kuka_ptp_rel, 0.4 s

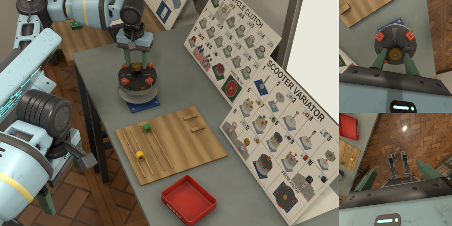R joints 159 15 -81 93 -50 104 -94, 365 -20 1204, 0 0 -100, 0 -100 0, 110. L joints 92 123 -61 107 105 -91 -96, 232 640 995, 1 0 -100, -99 -10 -1, 48. Torso joints 374. Base. Camera 750 -457 1946, -24 67 -70, 94 34 0

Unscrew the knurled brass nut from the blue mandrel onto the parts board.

R: PTP_REL {A1 -0.01, A2 -0.04, A3 -0.01, A4 -0.05, A5 -0.01, A6 0.01, A7 -0.01}
L: PTP_REL {A1 -0.15, A2 -0.14, A3 -0.98, A4 0.26, A5 -0.28, A6 0.85, A7 0.11}
